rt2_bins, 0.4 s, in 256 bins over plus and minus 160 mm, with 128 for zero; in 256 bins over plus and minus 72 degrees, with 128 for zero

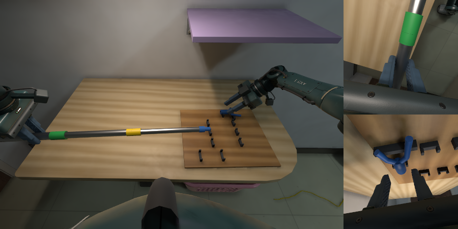R 598 -279 60, 8 64 -76, -100 3 -7, 40. L 394 360 171, 7 2 -100, -100 -1 -7, 21. Base. Head -3 46. Camera 110 -4 529, 70 -4 -72, -5 -100 0

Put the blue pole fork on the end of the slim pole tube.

0 128 130 113 128 128 128 162 128 128 128 128 128 128 254 128 128 128 128 128
